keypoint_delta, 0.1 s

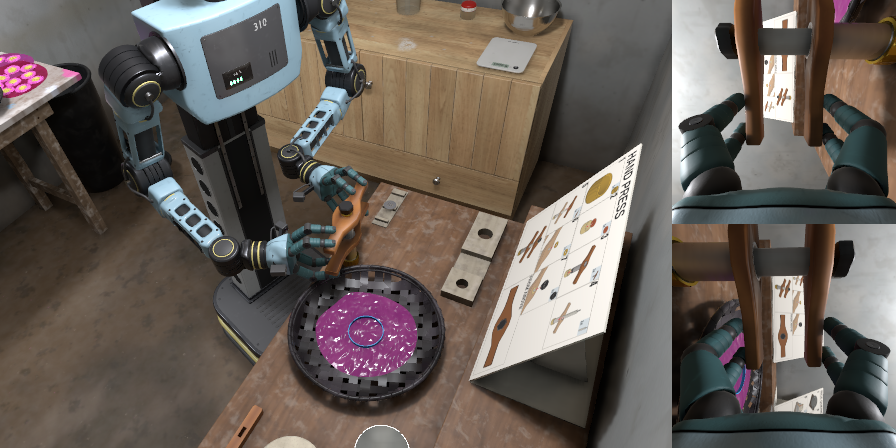R -76 825 708, 100 0 -2, 0 -100 0, 80, tips 19 -49 131, 19 48 131, -19 48 131, -19 -48 132. L -18 826 858, 71 0 -70, 0 100 0, 77, tips 19 46 131, 19 -47 131, -19 -47 131, -19 46 131. Base. Camera 1745, -6 72 69, 100 8 0

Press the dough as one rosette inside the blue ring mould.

R500500500500482500500518500t500509500i500488500m500488500r500510500 L500500500500485500499516500t500494500i500510500m500511500r500491500 B500500500
